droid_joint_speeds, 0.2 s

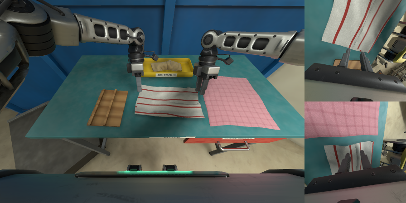R joints 91 38 -106 79 109 -95 121, 434 -230 929, -42 -2 -91, -90 -13 42, 30. L joints 98 9 -121 63 -49 85 -40, 454 62 929, -42 -2 -91, -90 -13 42, 30. Torso joints 436. Base. Head 0 55. Camera 112 0 1298, 57 0 -82, 0 -100 0

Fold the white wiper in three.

[0.02, -0.04, -0.02, 0.04, -0.20, 0.08, -0.64, 0.73, 0.07, 0.04, -0.07, 0.11, -0.01, -0.31, 0.69, 0.73, 0.002, 0.000, 0.000, 0.00, 0.00, 0.00]
